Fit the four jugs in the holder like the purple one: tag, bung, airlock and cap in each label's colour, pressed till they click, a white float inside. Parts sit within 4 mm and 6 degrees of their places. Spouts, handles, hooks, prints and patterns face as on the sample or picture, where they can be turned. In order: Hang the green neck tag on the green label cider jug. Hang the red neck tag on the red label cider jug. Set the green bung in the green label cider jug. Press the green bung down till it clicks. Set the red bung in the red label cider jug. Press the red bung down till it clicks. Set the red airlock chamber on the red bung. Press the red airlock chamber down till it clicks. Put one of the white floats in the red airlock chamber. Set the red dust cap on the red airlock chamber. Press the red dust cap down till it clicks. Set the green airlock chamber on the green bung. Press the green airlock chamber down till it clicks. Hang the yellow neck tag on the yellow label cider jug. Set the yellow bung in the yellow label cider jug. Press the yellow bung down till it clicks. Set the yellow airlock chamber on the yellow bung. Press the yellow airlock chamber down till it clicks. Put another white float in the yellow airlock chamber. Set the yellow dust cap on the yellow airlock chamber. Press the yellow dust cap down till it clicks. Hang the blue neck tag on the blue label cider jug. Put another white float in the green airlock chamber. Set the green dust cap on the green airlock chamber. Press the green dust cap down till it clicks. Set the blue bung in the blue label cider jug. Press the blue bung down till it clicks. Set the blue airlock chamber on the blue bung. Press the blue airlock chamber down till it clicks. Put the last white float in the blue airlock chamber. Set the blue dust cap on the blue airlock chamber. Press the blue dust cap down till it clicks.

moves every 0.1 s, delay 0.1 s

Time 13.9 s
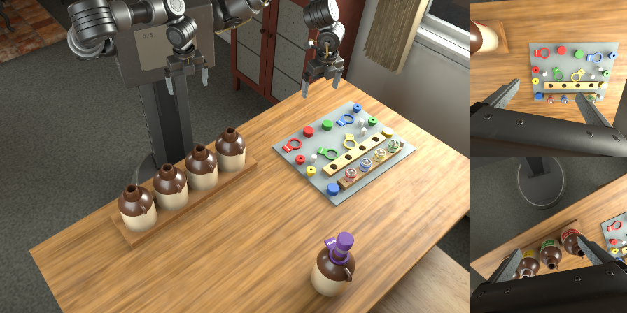C550 R465726520501600500592499539110e413642486 L577730521500600500592500539110e574648582

hold
R500497500 L500497500
R500491500e500491500 L500490500e500491500
R500481500e500482500 L500481500e500482500
R499474500e499475500 L499474500e499475500
R499472501e498474501 L499472501e498474500
R499474500e499475501 L499474500e499475500
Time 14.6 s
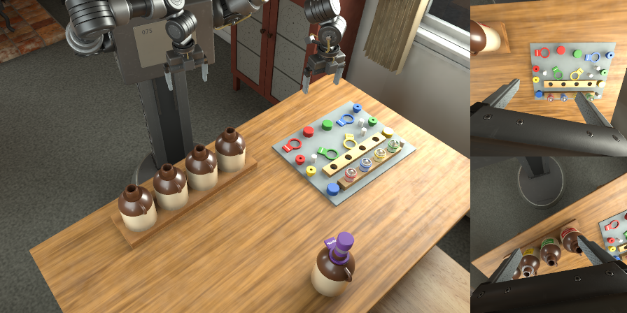C550 R465718520501600500592499539110e413633486 L577723521500600500592500539110e573640582

R500475500e500476500 L500475500e500476500
R500478500e501477499 L500479500e501477500
R500485500e503482498 L500485500e502481500
R500494500 L500493500
hold
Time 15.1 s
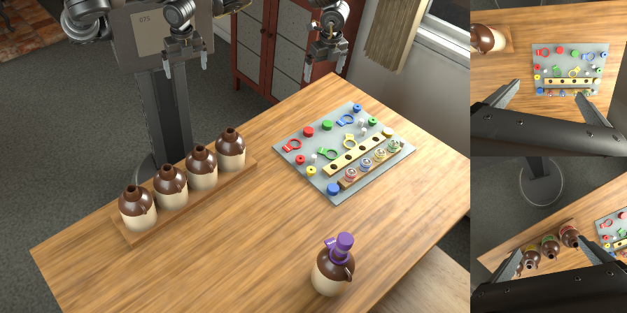C550 R465708520501600500592499539110e414624486 L577713521500600500592500539110e574630582

hold
hold
hold
hold
L500499501
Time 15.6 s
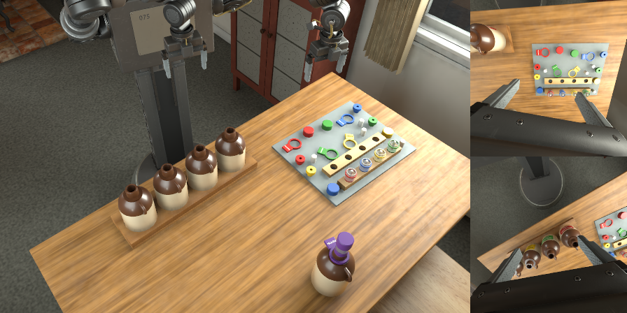C550 R465708520501600500592499539110e414624486 L577712521500600500592500539110e574631582

L503499502
L507498504499500500500
L511496507498500500500
L514494511498501499500
L518494515497501499500e503498520
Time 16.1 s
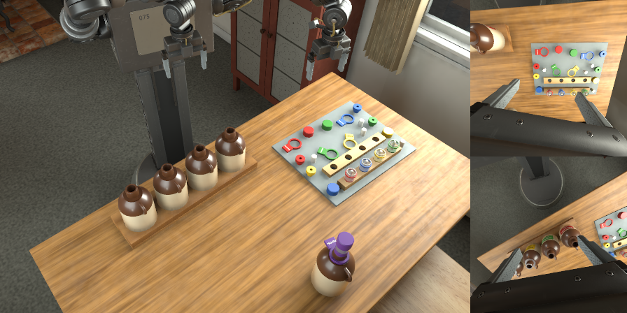C550 R465708520501600500592499539110e413624486 L580711523500600498592501539110e575631586

L521493518497501499500e503498524
L523493521496501500500e504500528
L526494524496502500500e504502531
L527495527495503500500e505504535
L528497529494503500500e505507537
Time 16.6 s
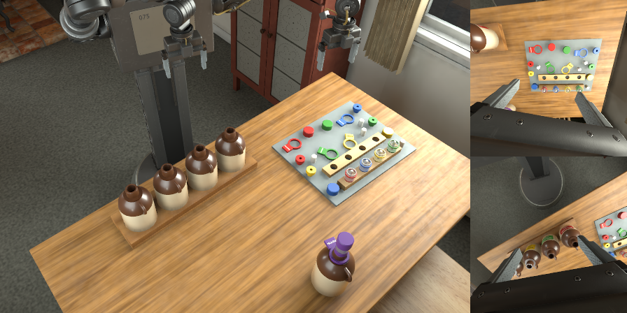C550 R465708520501600500592499539110e414624486 L591708532500600492593502537110e577631600

L528500532494504501500e505511540
L527504533494504501500e505514540
L525508534493505502500e506518541
L521513533492507502500e506522541
L518519532492509503500e506528539
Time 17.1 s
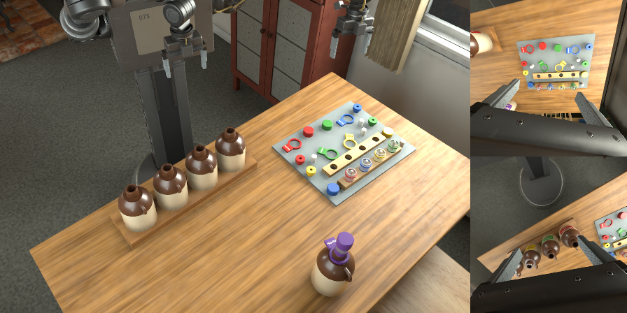C550 R465708520501600500592499539110e414624486 L603710548497598481595508529110e579639619

L515524528492510503500e506533536
L511528524491511503500e507537532
L506533518490513503500e507540529
L500537511490515503500e507543523
L496542505490517502500e508547516
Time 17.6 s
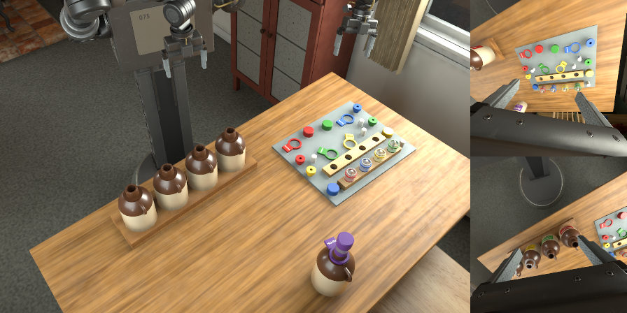C550 R465708520501600500592499539110e414624486 L609723559487594467598517509110e583657634

L492545498490519502500e509549508
L487546490489522501500e509548501
L482546482489524500500e510547494
L478543474488525499500e509545485
L474539467488527498500e509542478
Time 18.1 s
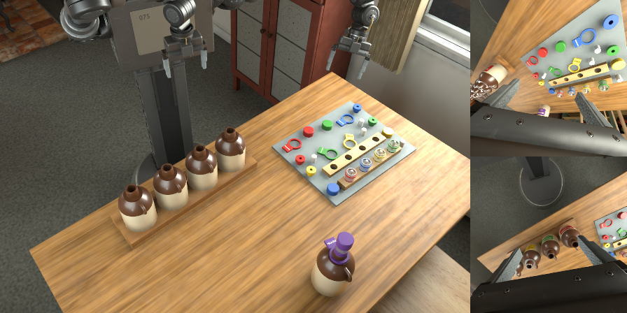C550 R465708520501600500592499539110e414624486 L603744556472586458594517471110e587680634

L471535462488528497500e510538472
L469530458488530495500e509532465
L468524455488531493500e508525460
L468519454488532492500e506519456
L468514454488532491500e506512453
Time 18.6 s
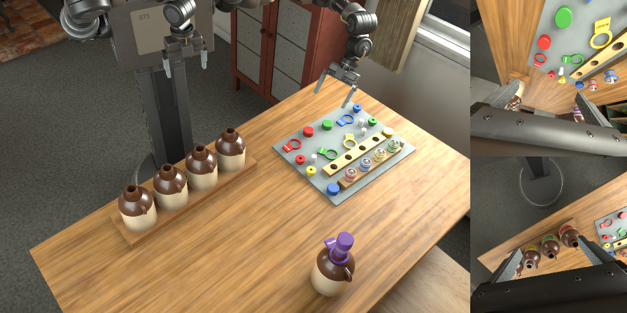C550 R465708520501600500592499539110e414624486 L589760536457581459570501428110e591695617

L471508455488532489500e504504453
L473503457488532488500e504498451
L476499460489532487500e501493452
L480495463490531486500e499486454
L485493467491530484500e499481455
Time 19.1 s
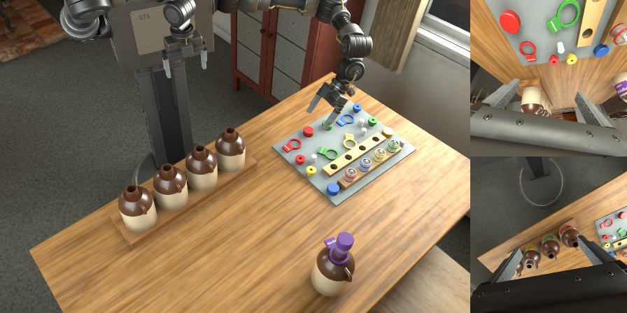C550 R465708520500600500592499539110e414624486 L576762516452582469521476405110e592693594

L496498478494527483500e496478464
L508505492498524482500e496478471
L518509502501521482500e496478477
L523507506503520482500e494480478
L525504507503518483500e494480482
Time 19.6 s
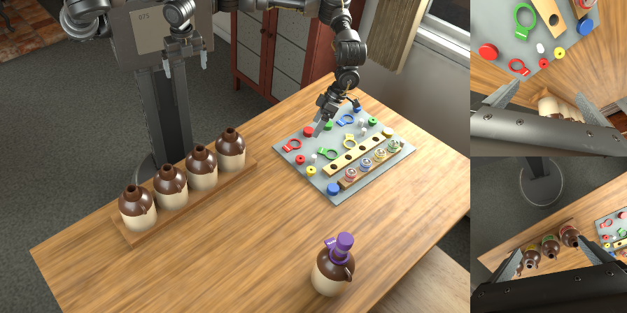C550 R465708520500600500592499539110e414624486 L578763509466592482473472408110e590683580

L526500507504517484500e496480485
L526498507504515485500e495482486
L526495507504514487500e495483487
L525494507504512488500e495484489
L523493506503511490500e495483491
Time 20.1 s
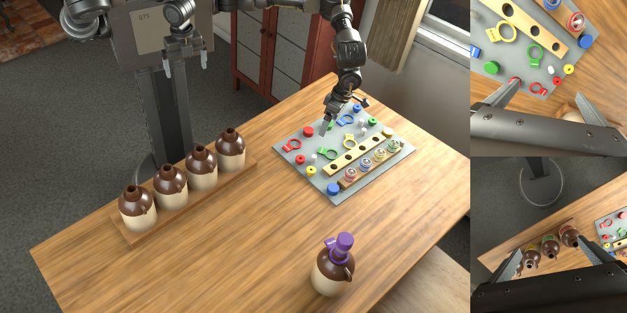C550 R465708520501600500592499539110e414624486 L591763512487599494444487418110e588674573

L519493505503508491500
L516493505503507493500
L512494504502505494500
L509496503501504496500
L505498502501502498500
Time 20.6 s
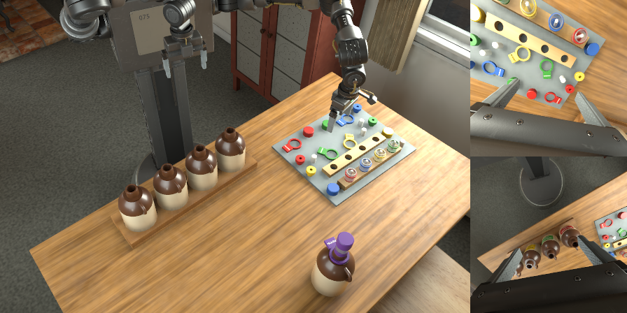C550 R465708520501600500592499539110e414624486 L599760514499600499433499426110e587670571

hold
hold
hold
R497495496500502500500 L499505500500500500460
R493489491500505501500 L499512500500500500460
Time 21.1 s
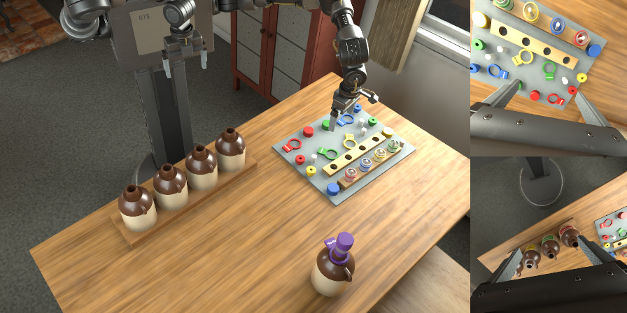C550 R465708519500600500592499539110e413624486 L600760515500600500432500426110e587670571

R484486477501512501500e471490495 L499530500500500499460e500513494
R476486463503518501500e457489492 L499546500500500499464e500523492
R468489451504524500500e446496485 L499560500e500537491
R465492446504527500500e445502483 L499562499
R463496443504529500500e445502488 L500557499
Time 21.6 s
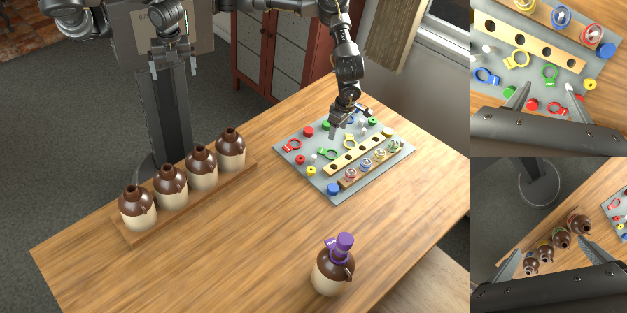C550 R453702502500600505600499509110e393622481 L599782515500600501432501426069e586683567

R464497444504529500500e449503492 L500546500
R464498444504529500500e452507492 L500533501
R464499445503529500500e457506496 L500520501
R463501443503529499500e460506498 L500509499
R464502443503529499500e464509497 L500503499
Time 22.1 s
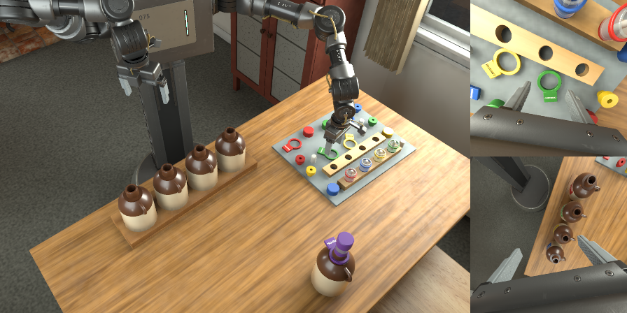C550 R436701475505599511592500462110e370624478 L599797515500600500432500426069e585692564

R464503443503529498500e468514494
R465504442503529498500e473511497
R465506443502528498500e478508499
R466506442502529497500e482509498
R466507442501529497500
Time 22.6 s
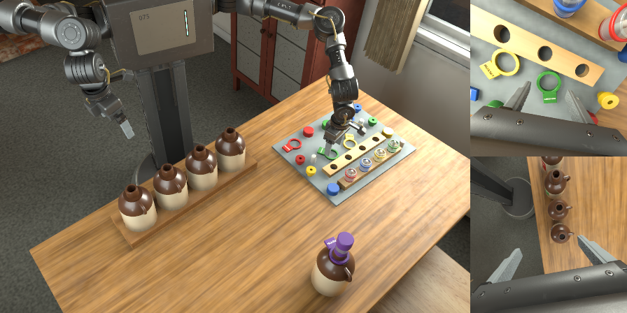C550 R419704448514598512564500423110e357629476 L599797515501600500432500426069e585692564

R466509441501529497500
R466512442501528497500
R468514445501526497500
R473515453500522497500
R480515463499518498500
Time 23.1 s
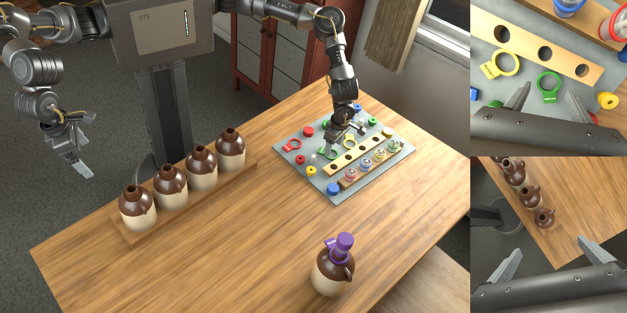C550 R403709421524597507525501403110e354638471 L599797515501600500432500426069e585692564

R488514477499512499500
R494512488499506500500
R498507495
hold
R500500500500500500500
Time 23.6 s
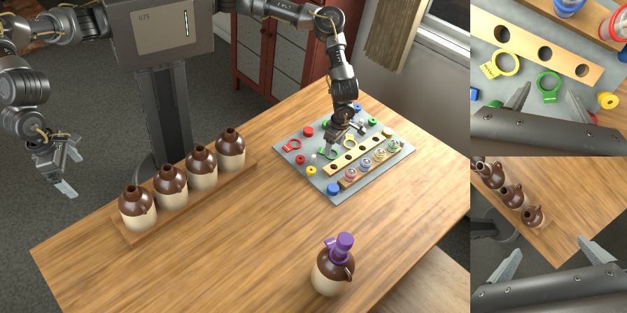C550 R400714415525597504514500401110e353642469 L599797515501600500432500426069e585692564

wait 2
L501508500
L501516500500500501500
L501521500
L501519499
L500514500
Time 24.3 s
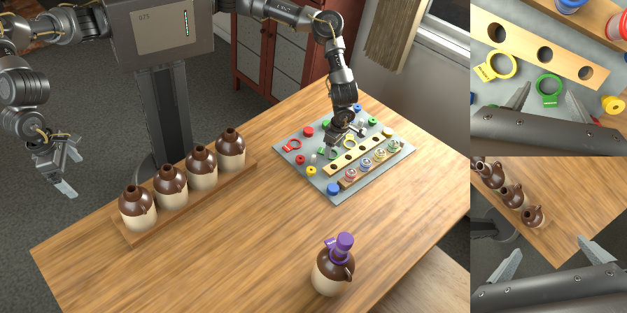C550 R400714415525597504514500401110e353642469 L600802515500600500432500426069e583697561

L500508500
hold
hold
hold
L500500500500500500481
hold
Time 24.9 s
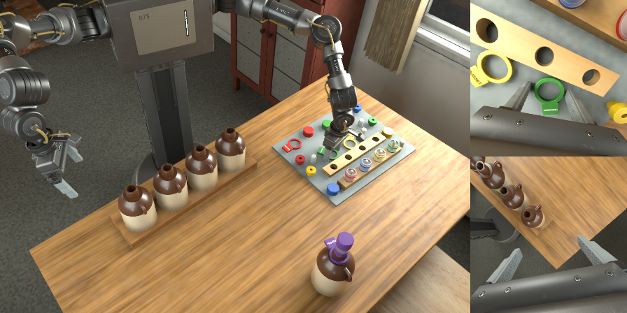C550 R400714415525597504514500401110e353642469 L600806515500600500432500426069e583698561

hold
hold
hold
hold
L499496500500500500494
L500489500
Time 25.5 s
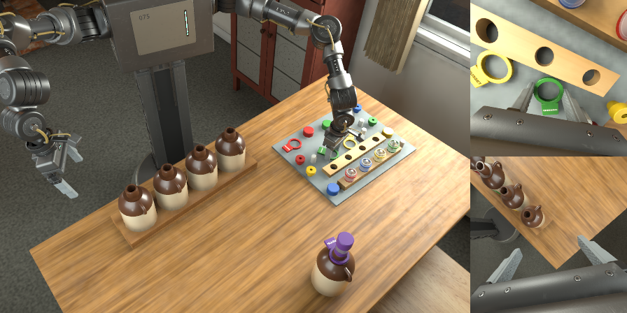C550 R400714415525597504514500401110e353642469 L600805515500600500432500426054e583698561

L495476499
L487463497500501500500
L473454493500503500500
L461453490500504500500
L451456487500505500500
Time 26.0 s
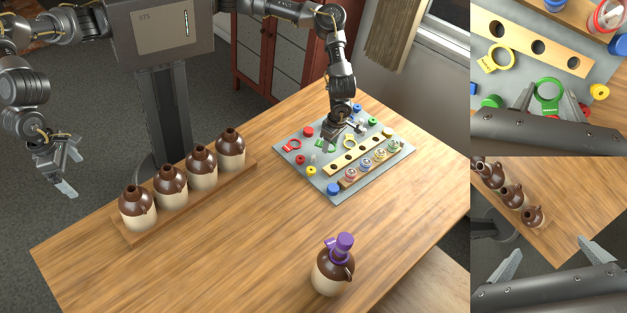C550 R400714415525597504514500401110e353642469 L591789512500600499430500428054e586687565

L446460486501505500500
L443463485501506501500e492477484
L443466485501506501500e488478478
L441467484500506501500
L441469484500505500500
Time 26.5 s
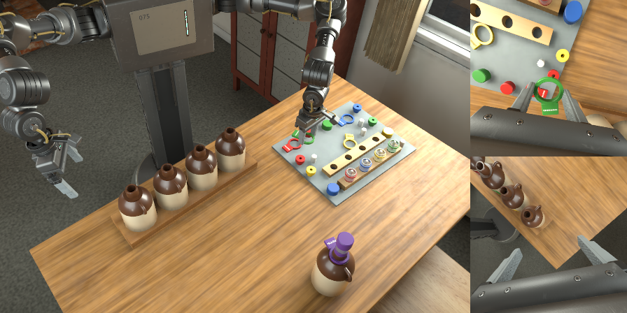C550 R400714415525597504514500401110e353642469 L565771505500600500424500435054e582676558

L439470484500505500500e479480469
L439472484501506500500e473473465
L439474484501506501500e470473465
L438475484500506501500e468477466
L438476484500506501500e463475466
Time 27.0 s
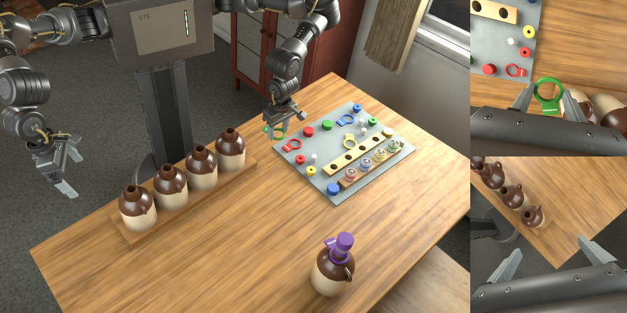C550 R400714415525597504514500401110e353642469 L536758497500600500418500442054e570665542

L437477483500507500500e458474465
L437479483500506500500e455478466
L435481483500506500500e454485468
L436484483500506501500e452489470
L436487483500507501500
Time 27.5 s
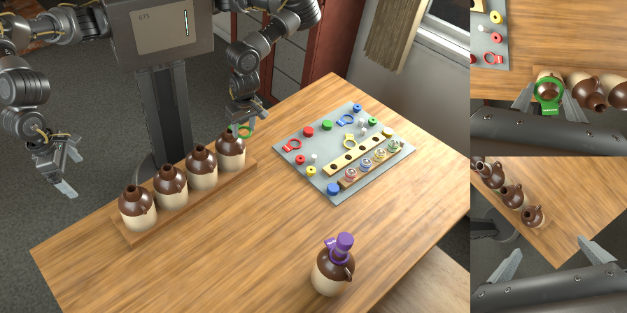C550 R400714415525597504514500401110e353642469 L505748489500600500413500451054e548656526

L436492483500506500500
L436499484500506500500
L444508486500505500500
L456517488500505501500
L473521492
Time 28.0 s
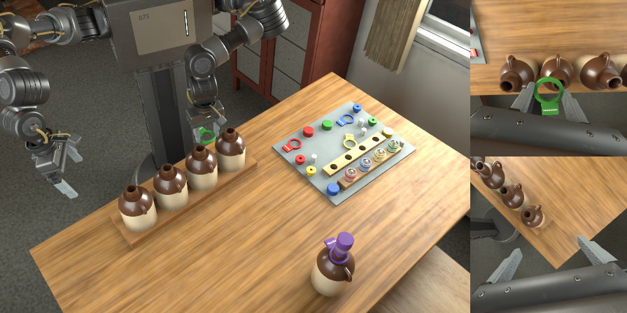C550 R399714415526597504514500401110e353642469 L477749481500600501408501460054e524658514

L488520496
L497512499499500500500
L500506501
hold
L500500500
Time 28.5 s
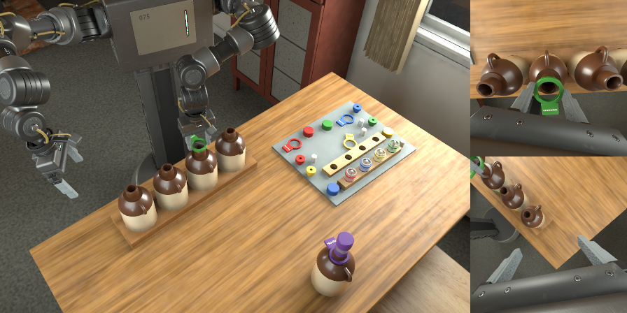C550 R400714415525597504514500401110e353642469 L474754480500600500408500461054e521662512

hold
hold
hold
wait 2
L502502500500501500500
L503504500500502501500
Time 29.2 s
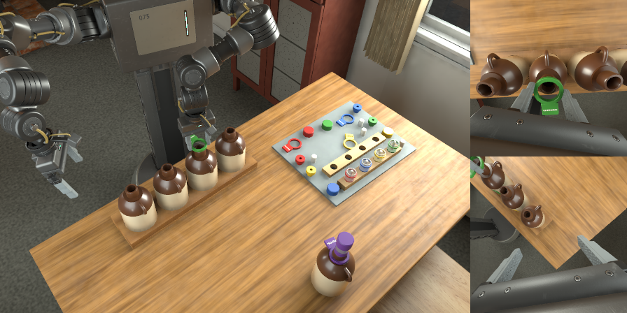C550 R400714415525597504514500401110e353642469 L474755480500600500408500461054e521662512

L503506500
L501506500
L500506500
L499506500
L500506500
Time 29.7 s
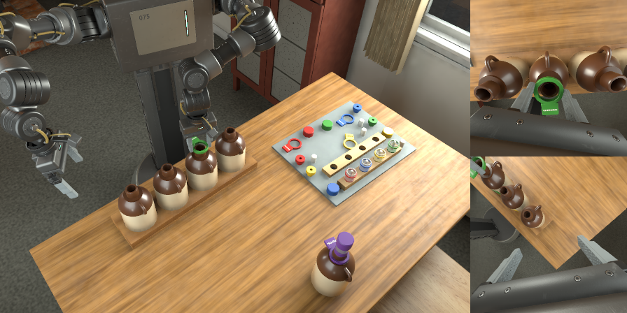C550 R400714415525597504514500401110e353642469 L475757480499600500407499462054e522664512

L500506500
L500506500
L500507500
L500507501
L500506501
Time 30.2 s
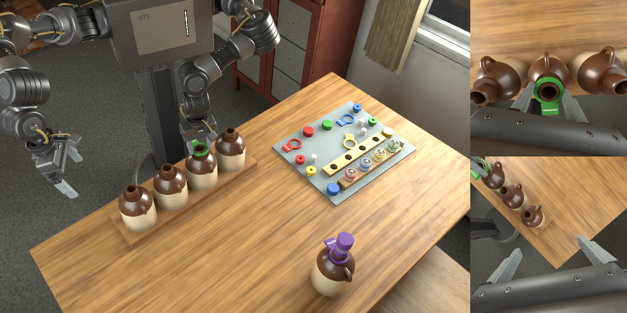C550 R400714415525597504514500401110e353642469 L475761480499600500407499462054e522667511

L500506501
L500506500
L500505500
L500503500
Le498497500
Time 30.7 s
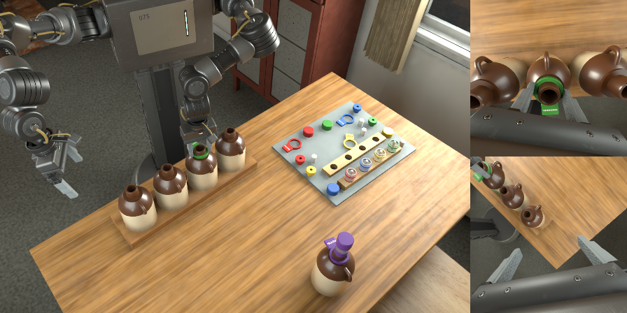C550 R400714415525597504514500401110e353642469 L475763480499600500407499463054e522668511

hold
hold
hold
L501500500500500500513
hold
